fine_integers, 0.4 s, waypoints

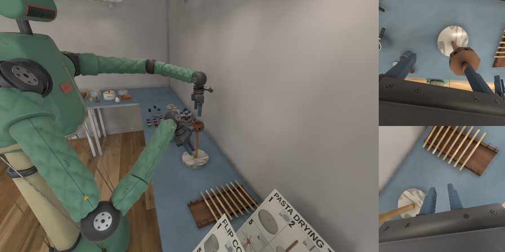R 734 -217 233, 46 -24 -86, -56 -82 -7, 26. L 837 54 348, 0 0 -100, -7 -100 0, 107. Base. Camera 533 -930 789, 22 85 -48, 97 -23 3
73382,-21667,23272,28057,-8964,8039,2580,83747,5422,34779,-31389,1132,67,10654,0,0,0

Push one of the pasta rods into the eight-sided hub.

76278,-33771,17119,24668,-14101,6563,2280,82953,2205,35234,-30906,-5566,-19,10654,-1,-3,1
